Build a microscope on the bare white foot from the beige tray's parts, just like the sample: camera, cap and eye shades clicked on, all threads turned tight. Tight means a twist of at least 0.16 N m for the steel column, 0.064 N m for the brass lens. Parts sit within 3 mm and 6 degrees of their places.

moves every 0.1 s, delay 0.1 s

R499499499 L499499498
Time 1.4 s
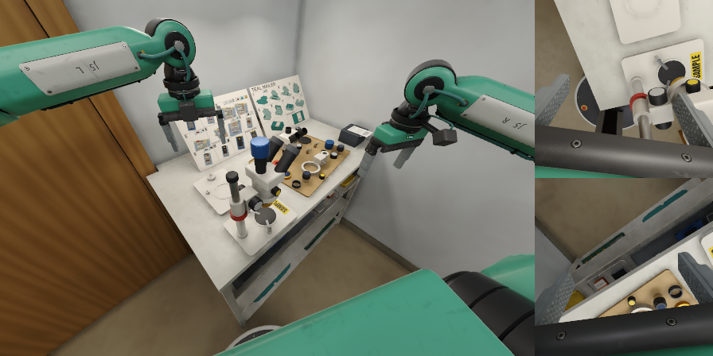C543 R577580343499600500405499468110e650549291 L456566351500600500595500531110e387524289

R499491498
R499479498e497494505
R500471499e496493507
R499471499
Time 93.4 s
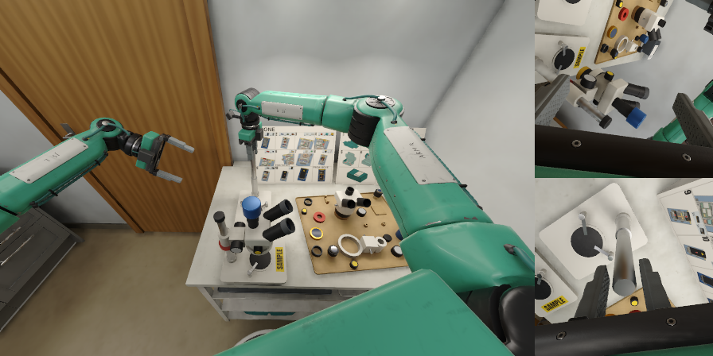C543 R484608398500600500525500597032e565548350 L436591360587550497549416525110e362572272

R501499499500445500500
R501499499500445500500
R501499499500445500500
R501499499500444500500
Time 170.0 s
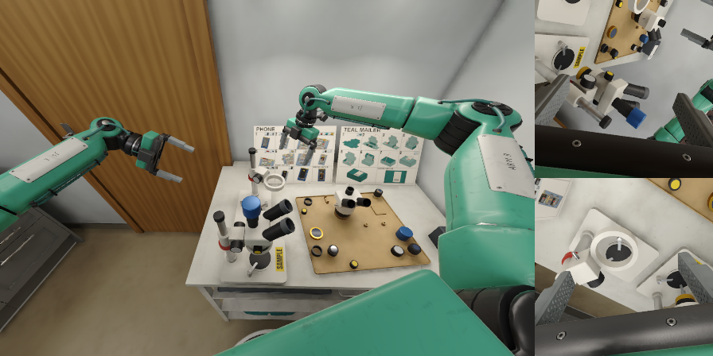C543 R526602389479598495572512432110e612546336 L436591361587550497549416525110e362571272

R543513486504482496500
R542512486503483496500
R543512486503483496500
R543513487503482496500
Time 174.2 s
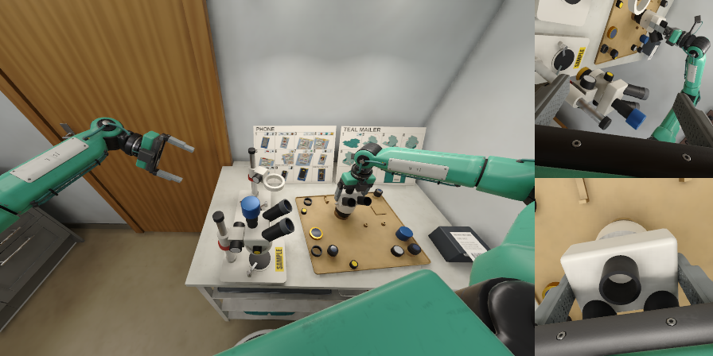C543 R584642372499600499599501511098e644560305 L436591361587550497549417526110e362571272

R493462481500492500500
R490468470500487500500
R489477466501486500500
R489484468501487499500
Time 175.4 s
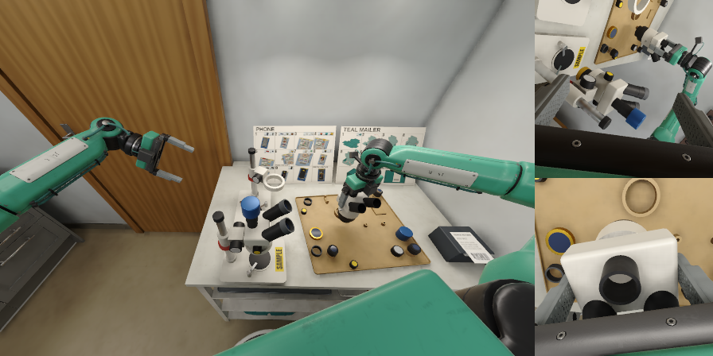C543 R579630357500600500594500534098e649560296 L435591361587550497549417525110e362571272

R485496494e495497510
R471496489e490495519
R460495485e486495524
R457495484e483495527
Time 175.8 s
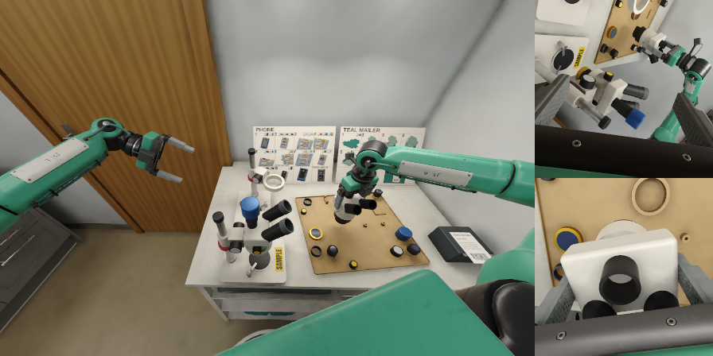C543 R573631355500600500594500534098e647560300 L435592361587550497549417525110e361572272

R455495483500500501500e482496529
R458497484e480496529
R467504487e481498526
R478512490e483501521
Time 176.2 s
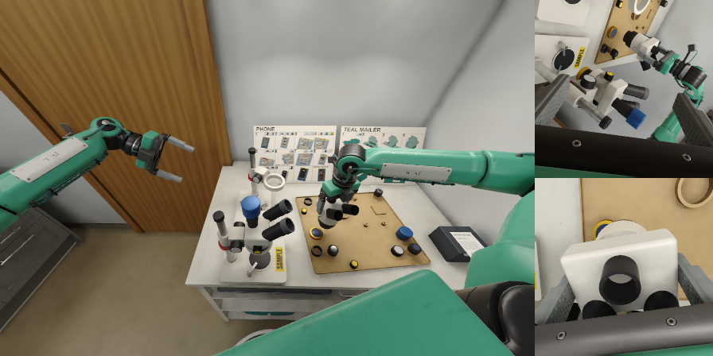C543 R556630348500600500594500534098e640557311 L436591361587550497549416525110e362571272

R489518494
R496519497500497500500
R500511499500482500500
R501502499500468500500
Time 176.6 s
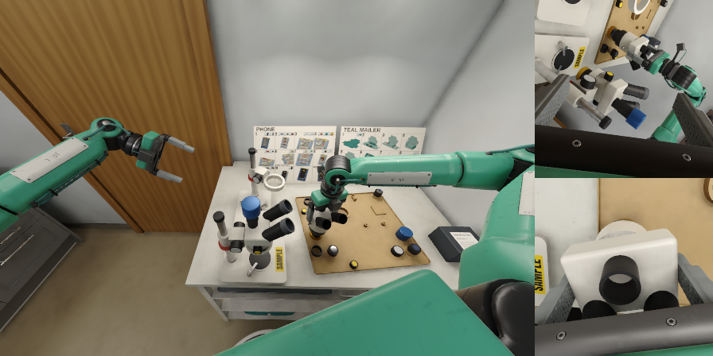C543 R550638346500600500594500535098e635559317 L436591361587550497549417525110e362571272

R500497499500475500500
R500499498
R499502498
R499503499
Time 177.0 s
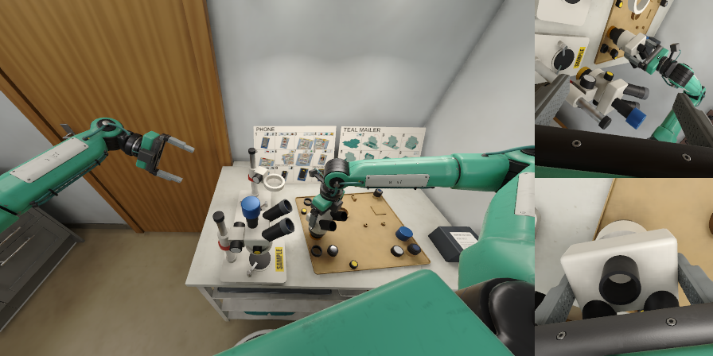C543 R550641346500600500578501563098e635560317 L436591361587550497549416525110e362571272

R499502498
hold
hold
hold
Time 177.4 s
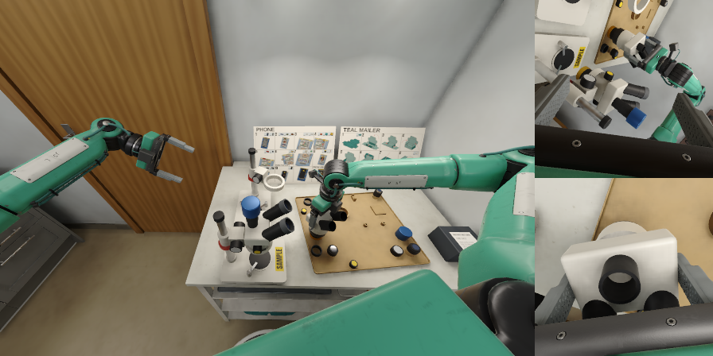C543 R550641347500600500578500562098e635560318 L436591361587550497549416525110e362572273

R499502499500510501500
R499502498500522501500e497500503
R499502498500536501500
R498502498500545501500
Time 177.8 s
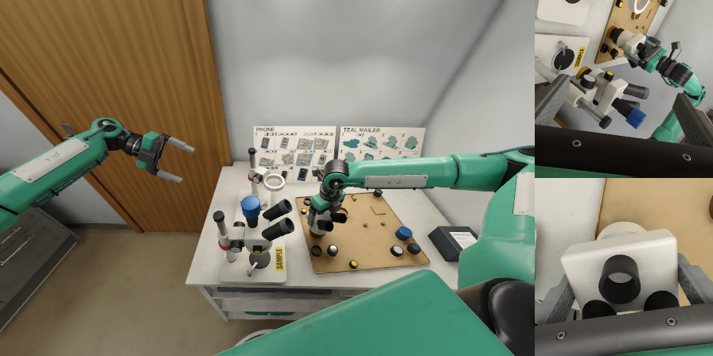C543 R550641347500600500590500544098e635560318 L436591361587550497549416525110e362572273

R498502498500549501500
R498502498500551501500e499501502
R498502498500551501500
R498502498500550501500
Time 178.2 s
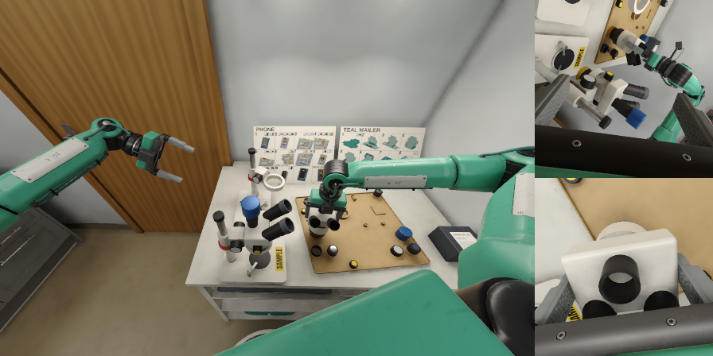C543 R550641347501600501594499465098e634561318 L436591361587550497549416525110e362572273

R498502498500550502500
R498502498500550502500e499502501
R498502498501551502500
R498502499501549502500
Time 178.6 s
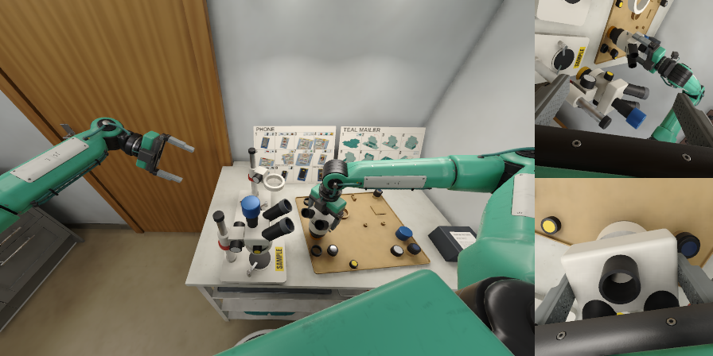C543 R550641347501600500554500416098e634561318 L436591361587550497549417525110e362571273

R498501499501540502500
R498501499500530502500e499500501
R498496499500516502500
R498492499501504501500
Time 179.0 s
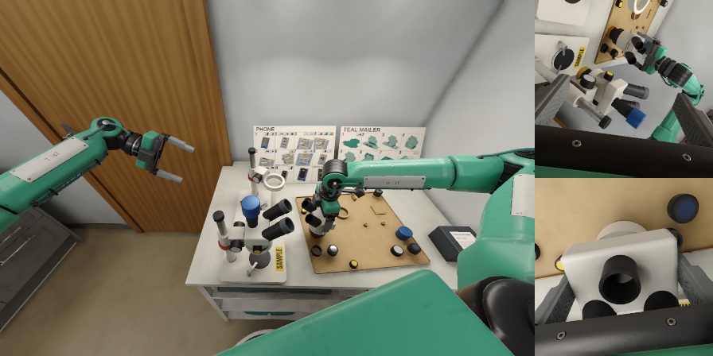C543 R550641346501600500505500400098e634562318 L436591361587550497549416525110e362571273

R499492499501490501500
R500492498500477500500
R500494497500463500500
R499495498500452500500e497497503
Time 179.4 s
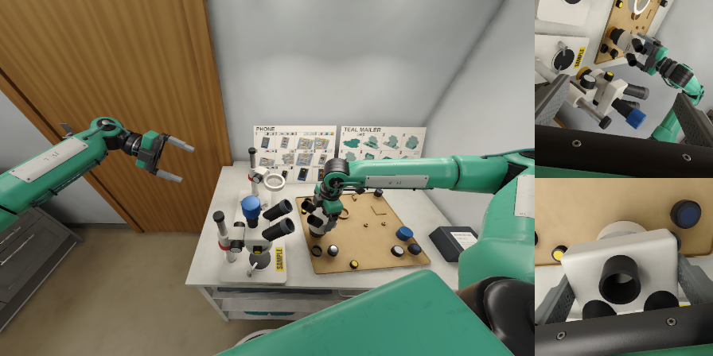C543 R550640346500600500527500404098e635561317 L436591361587550497549416525110e362571272

R499496498500447500500e497495503
R500496499500445500500e498496502
R500496498500445499500e498498502
R500495498500445500500e498499502
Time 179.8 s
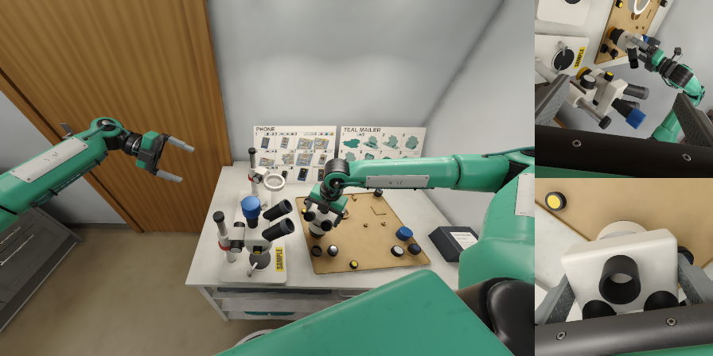C543 R550640346500600500587500451098e635560317 L436591361587550497549416525110e362571272

R500495498500446500500e498498502
R500496499500445500500e498498502
R500496499500445500500e498499503
R500496499500446500500e498499503
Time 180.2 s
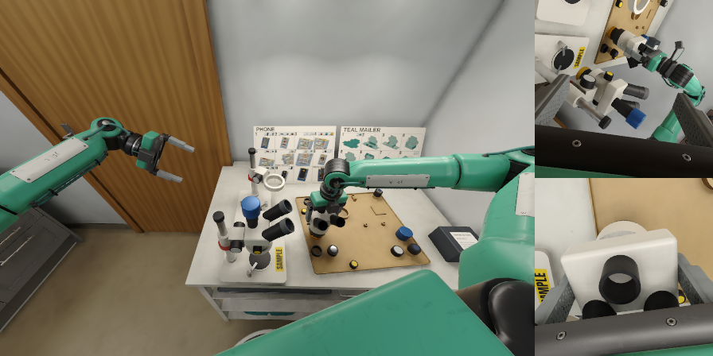C543 R550640346499600500595500530098e635560317 L436591361587550497549416525110e362571272

R500496499500446500500e497498503
R500495499500446500500e497498504
R500495498500445499500e497497504 Le502500503
R499495498500445499500e496497504
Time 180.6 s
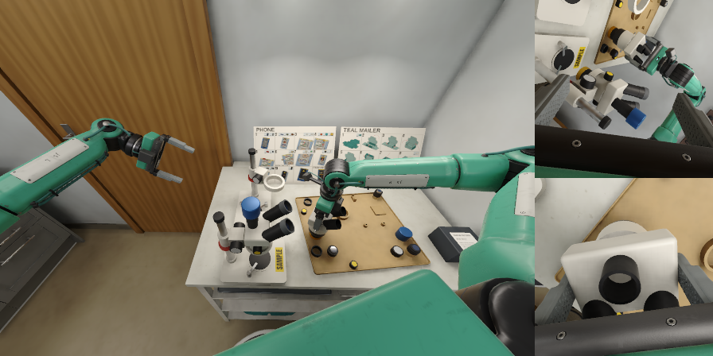C543 R550641346500600500544500590098e635560317 L436592361587550497549417525110e362572272

R499495499500446500500e496498503
R500496499500445500500e497498502
R500496499500445500500e496497503
R499495499500445500500e497496503
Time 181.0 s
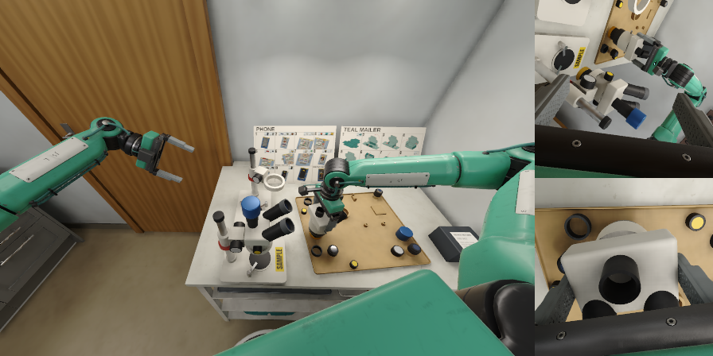C543 R550640346500600500464500593098e635558317 L436591361587550497549417525110e362571272

R499495499500446499500
R499496499500449499500
R499496499500468500500
R500496499500488500500
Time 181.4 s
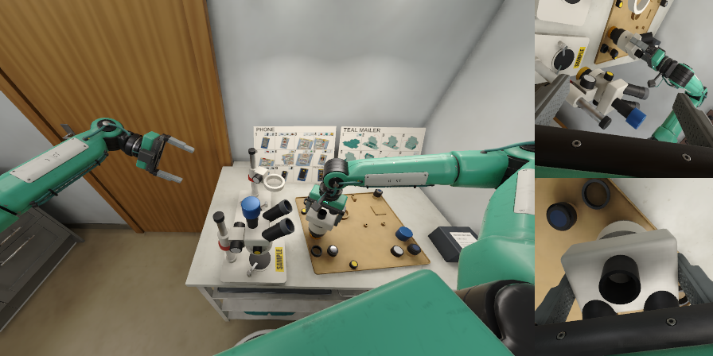C543 R550640346500600500410500544098e634558318 L436592361587550497549416525110e362571272

R500495498
hold
hold
hold
R499496499500477500500
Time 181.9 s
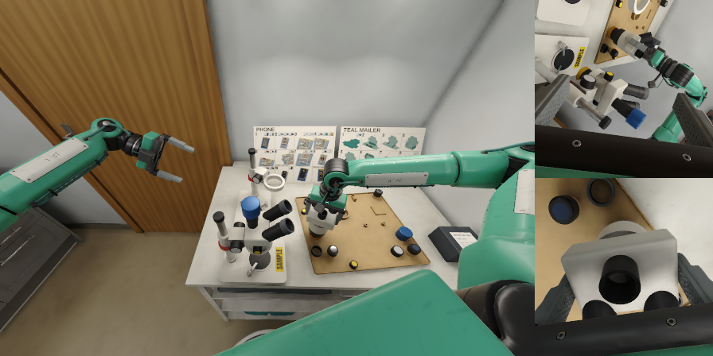C543 R550640346500600500409500540098e634558318 L436592361587550497549417525110e362571272

R499496499500454500500e497497504 Le502502503
R499496498500446499500e496495504
R499495498500446499500e498495503
R499495498500445500500e497497502
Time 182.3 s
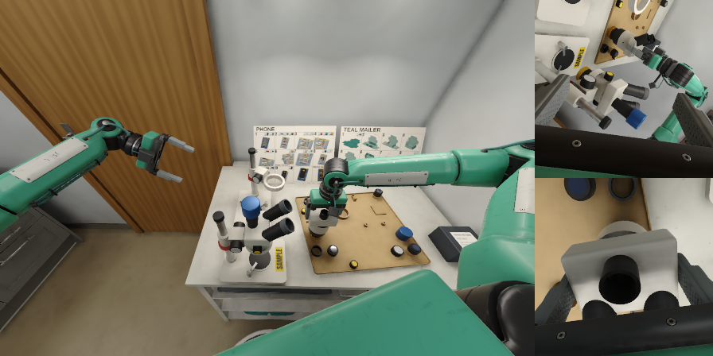C543 R550640346501600500401501489098e634557318 L436591361587550497549417525110e362571272

R499495499500448500500e498497502
R499496498500456500500
R499495499500468500500
R500498498500483500500
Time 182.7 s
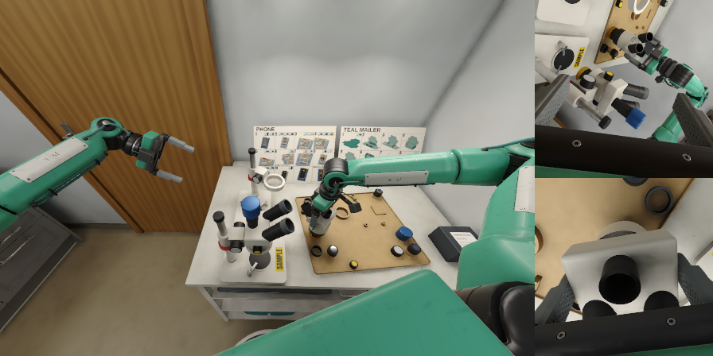C543 R550640346500600500439500421098e634556318 L436592361587550497549416525110e362571272

R499499499
R499502498
R499502498500502500500
R500501498500511500500
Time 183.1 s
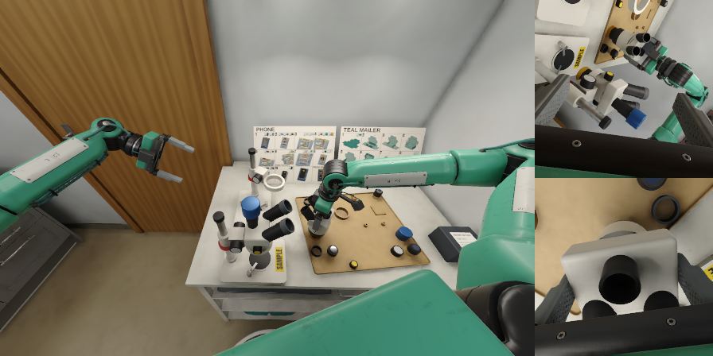C543 R550642346500600500447500415098e633557319 L436592361587550497549416525110e362571272

R500501498500523500500
R500501499500538500500e499500502
R501501499500550500500
R501501498501554500500
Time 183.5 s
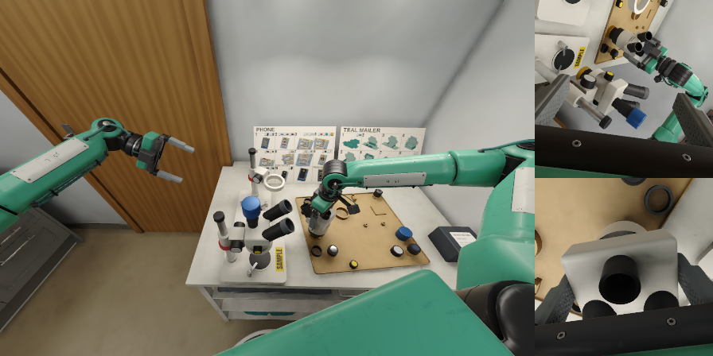C543 R550642347500600500423500437098e633557319 L436592361587550497549416525110e362571272

R501501498501555500500e499502501
R501501499501555500500
R501501499501556500500
R501501499501555500500
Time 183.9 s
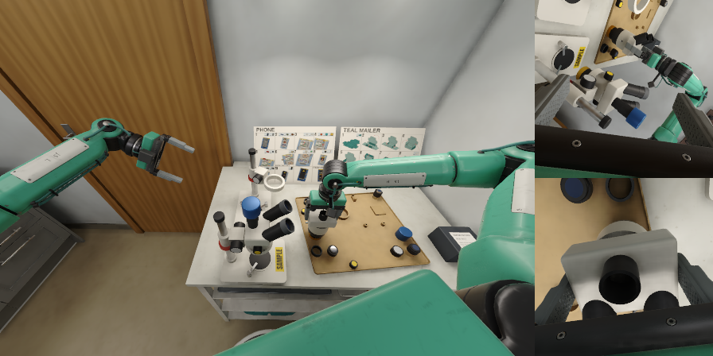C543 R550642347500600500402500522098e634559319 L436592361587550497549416525110e362572272

R501501499501556500500e498502502 Le502501503
R501501498501555500500
R501501498501555500500
R501501498501554500500e499504502
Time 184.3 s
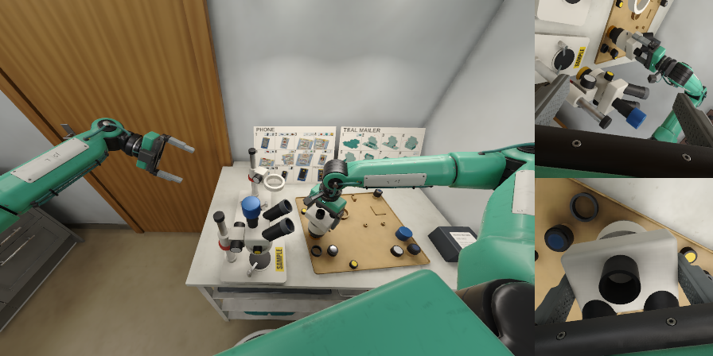C543 R550642347500600500441500581098e634559318 L436592361587550497549416525110e362571273

R501502498500555500500
R501502498500556500500e498502503
R501502498500555499500
R501502498500555499500
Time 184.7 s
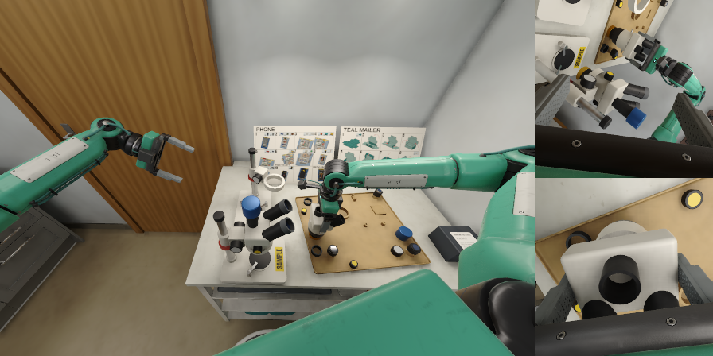C543 R550641347499600500528501596098e635560318 L436591361587550497549416525110e362571273

R501502498500555500500e498502502
R501502498501555500500
R501502498500555499500
R501502498500555499500
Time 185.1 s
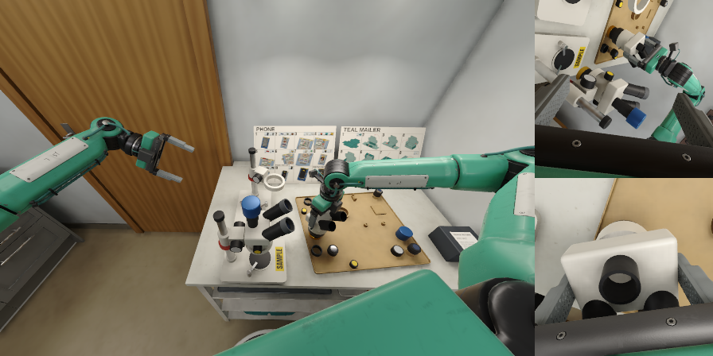C543 R550641347499600500584501554098e635560317 L436591361587550497549416525110e362571273

R501502498500555499500e497503503
R501502498500555500500
R501502498500555500500e497501503
R500502498500555500500
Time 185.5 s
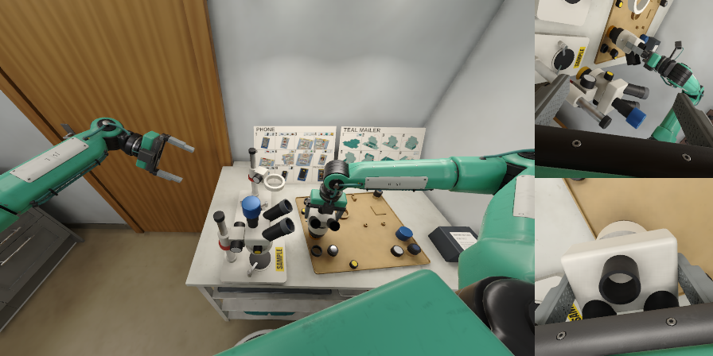C543 R550642346499600501597501476098e636562317 L436591361587550497549416525110e362571272

R500502498500551499500
R500502498500532500500
R501502498500512500500
hold
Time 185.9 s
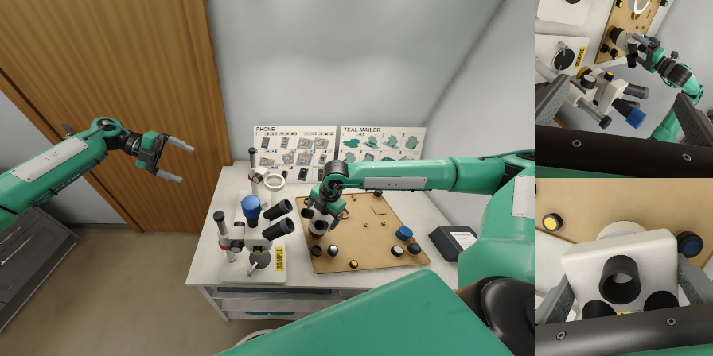C543 R550641346500600501561501421098e635562317 L436591361587550497549416525110e362571272

hold
R501502498500522500500e497499503
R500502498500543500500
R500502499500543500500
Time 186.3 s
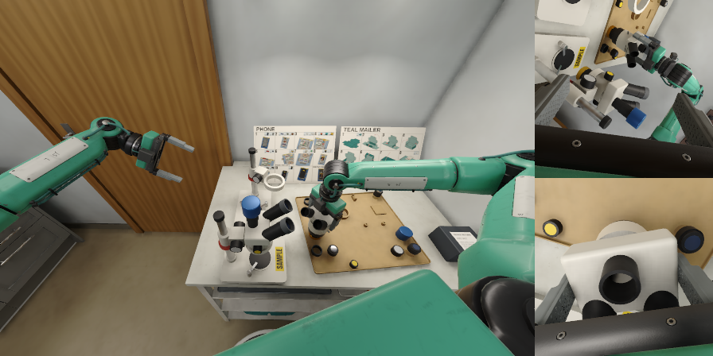C543 R550641347500600501549501413098e635562317 L436591361587550497549416525110e362571273

R501501499500531500500
R501497498500517500500
R501492498500505500500
R500491498500490500500
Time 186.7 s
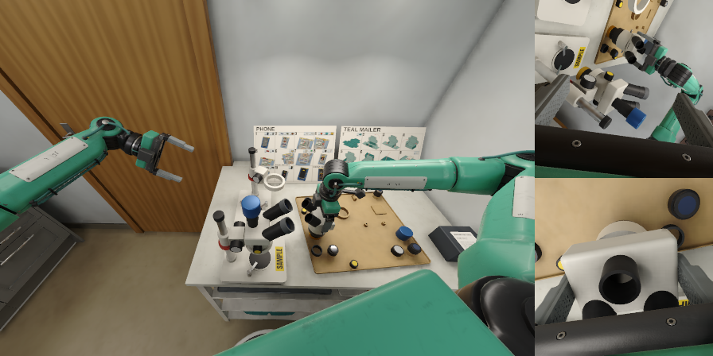C543 R550641346500600501503501400098e635563317 L436591361587550497549416525110e362571272

R499492499500476500500
R499495498500462500500e497495503
R499496498500452500500e497495503
R500495499500447500500e498496502
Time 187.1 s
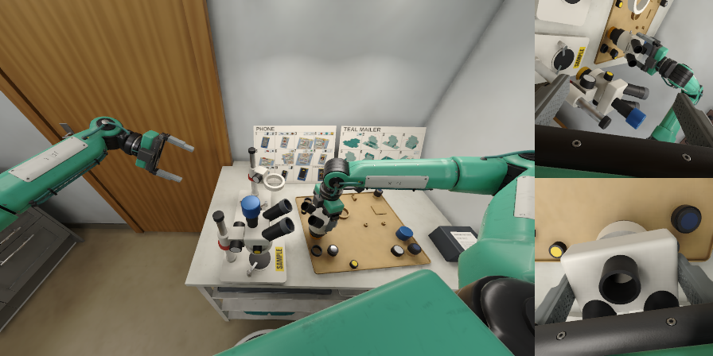C543 R550640346500600500535500406098e635562316 L436591361587550497549416525110e362571272

R500496498500445500500e497499502
R500495499500445500500e498497502
R500495498500445500500e498497502
R500495498500446500500e499498501
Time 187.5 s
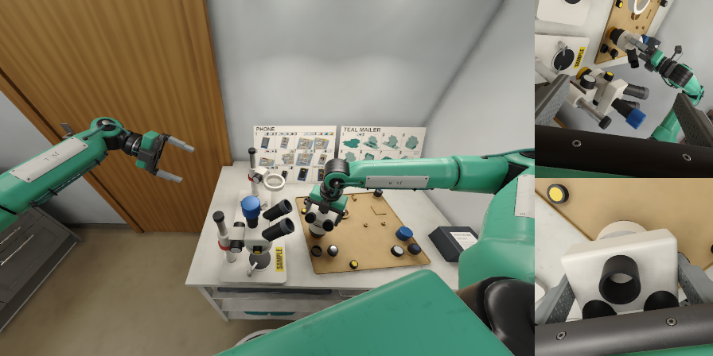C543 R550640346500600500592500460098e635561316 L436591361587550497549417525110e362571272

R500496498500445500500e497500502
R500496499500445500500e497498503
R500496499500446500500e498497503
R500495499500446500500e498498503
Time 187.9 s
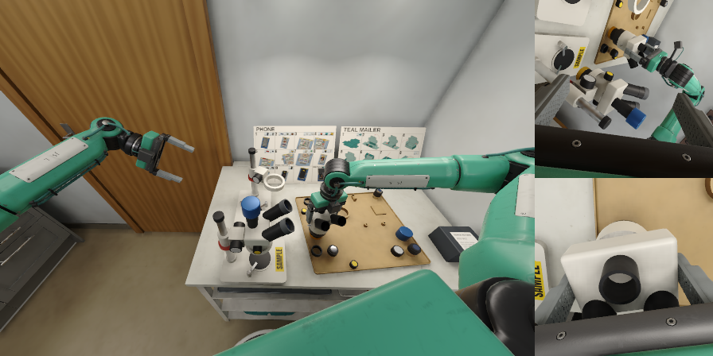C543 R550640346500600500592501540098e635560317 L436591361587550497549417525110e362571272

R500495499500445500500e497498503
R499496499500445500500e497498503
R499496499500446500500e497499503
R499496499500445499500e497499503
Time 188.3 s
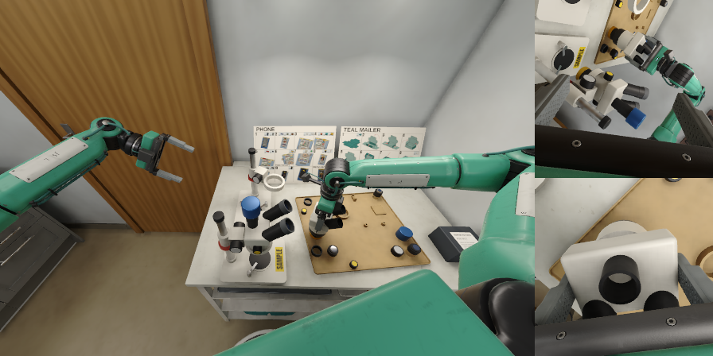C543 R550640346500600500535501594098e635560317 L436591361587550497549416525110e362571272

R500495499500446499500e496497503
R499495499500445500500e497497503
R499495499500445500500e498498502
R499496498500446500500e498497502
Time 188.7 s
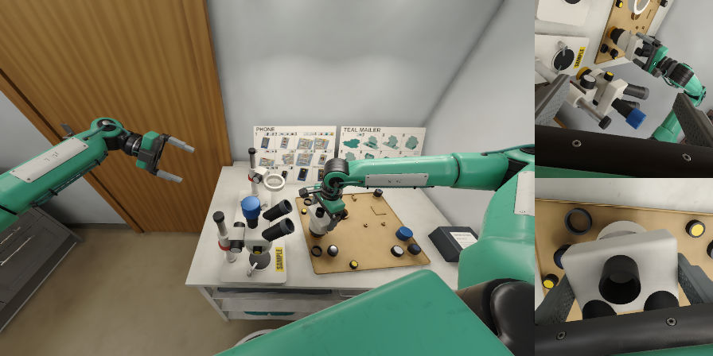C543 R550640346500600500447500585098e635559317 L436592361587550497549416525110e362571272

R499496498500445500500e497497504 Le502501503
R499495499500445499500e498496503
R499495499500446499500e498496503
R499495499500446499500e497497503
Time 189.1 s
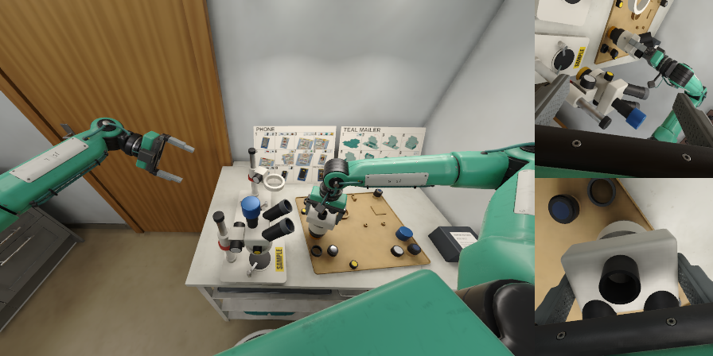C543 R550640346500600500404500529098e634558318 L436591361587550497549417525110e362571272

R499496498500445500500e498497502
R499496498500445500500
R499495498500447499500
R500496498500457499500
